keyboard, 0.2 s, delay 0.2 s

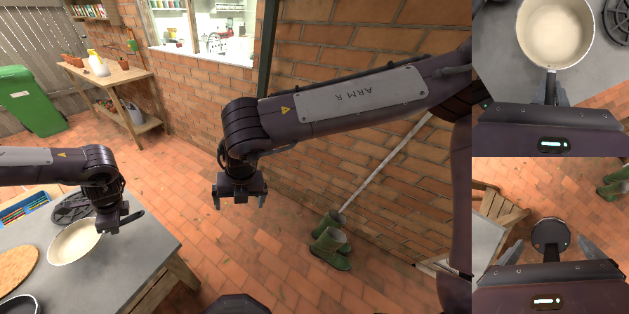R 10 409 237, 0 100 0, 100 0 5, 110. L -395 522 220, -28 95 -11, -37 0 93, 18. Base. Camera 602, 0 68 73, 100 0 0

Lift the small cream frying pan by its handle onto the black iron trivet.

R> w1 L> x18
